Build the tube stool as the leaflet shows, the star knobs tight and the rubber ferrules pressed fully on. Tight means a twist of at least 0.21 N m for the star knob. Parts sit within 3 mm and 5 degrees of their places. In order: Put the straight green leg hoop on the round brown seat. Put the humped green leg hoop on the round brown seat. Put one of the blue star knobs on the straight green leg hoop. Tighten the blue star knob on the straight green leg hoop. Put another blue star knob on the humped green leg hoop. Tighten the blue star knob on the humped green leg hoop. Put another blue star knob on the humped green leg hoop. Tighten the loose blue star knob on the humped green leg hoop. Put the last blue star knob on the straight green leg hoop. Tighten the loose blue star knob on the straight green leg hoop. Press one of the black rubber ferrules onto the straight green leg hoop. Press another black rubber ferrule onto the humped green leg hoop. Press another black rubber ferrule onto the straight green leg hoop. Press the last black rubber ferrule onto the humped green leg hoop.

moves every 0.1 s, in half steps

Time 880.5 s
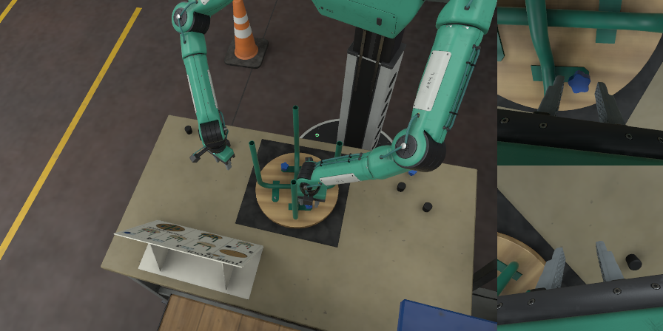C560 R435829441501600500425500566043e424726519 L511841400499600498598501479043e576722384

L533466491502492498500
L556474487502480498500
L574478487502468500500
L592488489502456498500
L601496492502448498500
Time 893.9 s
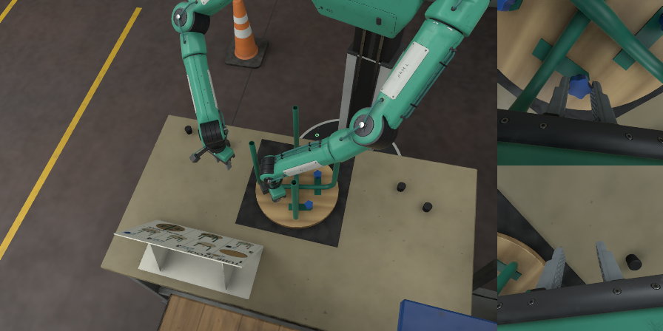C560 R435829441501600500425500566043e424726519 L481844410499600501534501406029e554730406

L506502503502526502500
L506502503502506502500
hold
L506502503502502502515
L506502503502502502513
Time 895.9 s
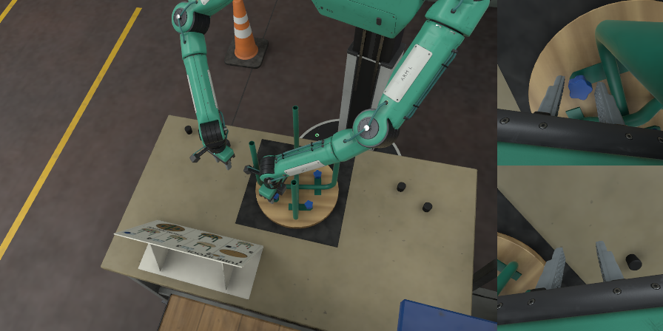C560 R435829441501600500425500566043e424727519 L481845410499600501548499588042e557735409

L502498500504384500500e510510505
L502498500502384500500
L502496500502384498500
L504498500502386496500e503508508
L504496500502386496500
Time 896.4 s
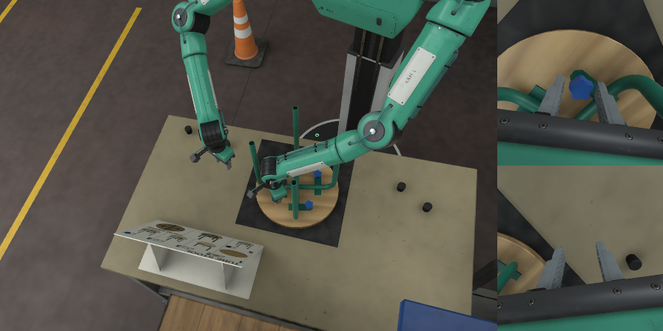C560 R435829441501600500425500566043e424727519 L481845410498600502447498585042e560738410

L502496500502384498500
L504498500502384498500
L504498502502392496500e501508512
L502496502502420498500
L502498500500454500477
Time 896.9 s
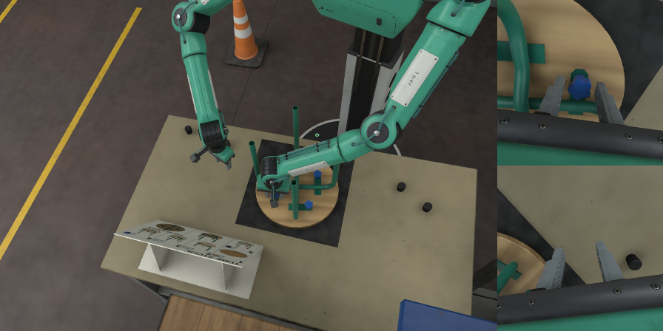C560 R435829441501600500425500566043e424727519 L481845410498600502401498512038e562740411

L504498500500480500500
L504498500500494500500
hold
L502498500500508500500
L502498500500548502500
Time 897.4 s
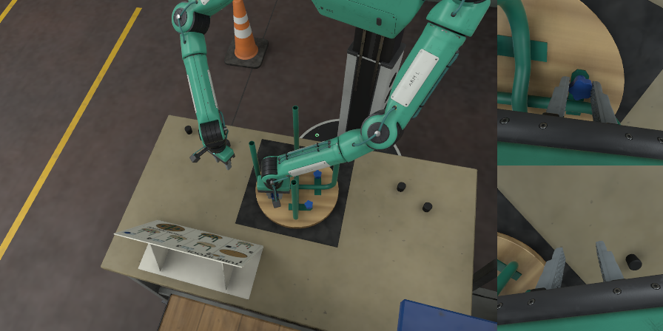C560 R435829441501600500425500566043e424727519 L481845410498600502400498508029e562741412

L502500500498592504500
L504500500498614504500e484484494
L504500500497618506500
L504502500497620506500
L504502500498620504500
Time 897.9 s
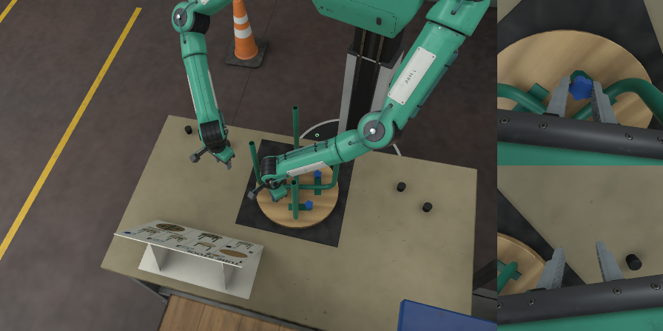C560 R435829441501600500425500566043e425726519 L481845410498600501461498592029e560738410

L504502500498618504500e484488498
L504502500498618504500
L504504500496618502500
L506504501494618499500
L506504501494618497500e477490508
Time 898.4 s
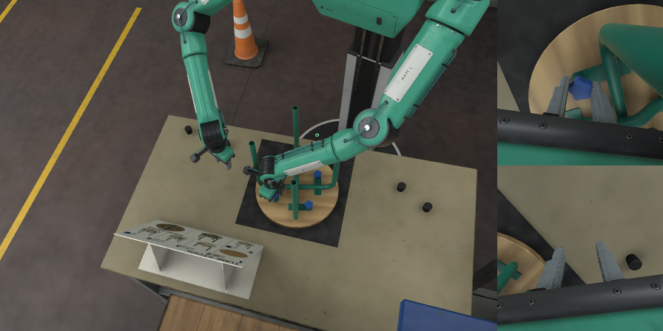C560 R435829441501600500425500566043e425726519 L481845410499600501554499584029e557735409

L506504501494620497500
L506504501498618500500
L506504501502618502500
L504504500503618506500e496494496
L504504500503618508500
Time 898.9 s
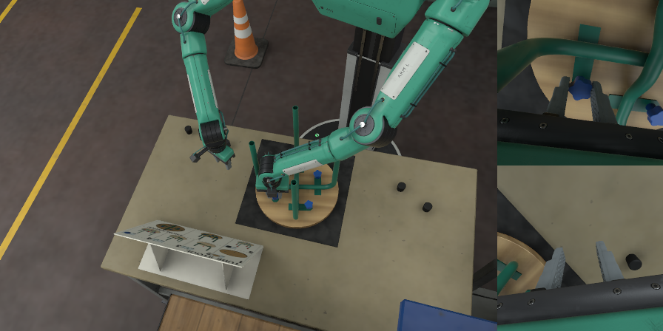C560 R435829441500600500425500566043e424727519 L481845411500600500598500481029e554732408

L504504500503620508500
L504504500501620506500e498494500
L504504500501618506500
L504504500501610506500
L504502500501570506500
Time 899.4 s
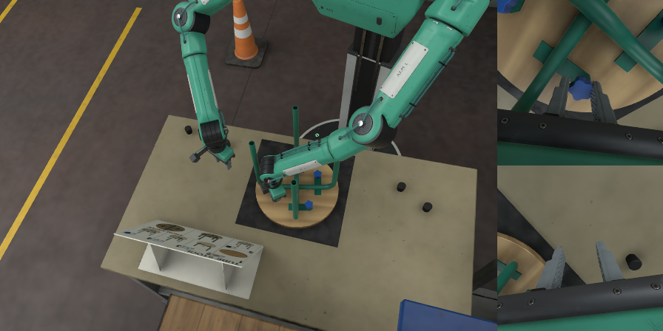C560 R435829441500600500425500566043e424727519 L481845411499600501540501408029e554731407

L504502502502526504500
hold
hold
L504502502502500502514
hold
